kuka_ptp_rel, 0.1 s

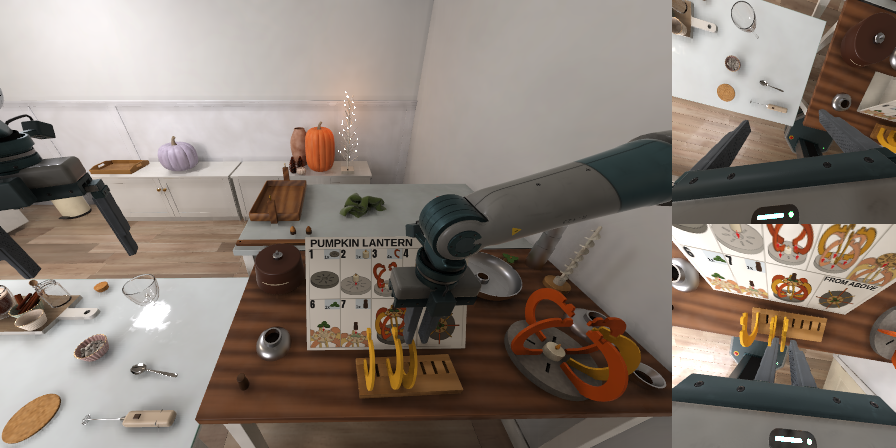R joints 116 33 -112 135 -79 70 88, 416 -128 192, 0 0 -100, 12 -99 0, 19. L joints 136 78 -108 117 111 -110 70, 419 473 351, 0 0 -100, 48 -88 0, 128. Torso joints 741. Base. Camera 143 9 635, 82 6 -56, 8 -100 0

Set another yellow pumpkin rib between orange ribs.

R: PTP_REL {A1 -0.59, A2 -0.10, A3 -0.39, A4 0.07, A5 -0.91, A6 -0.27, A7 0.33}
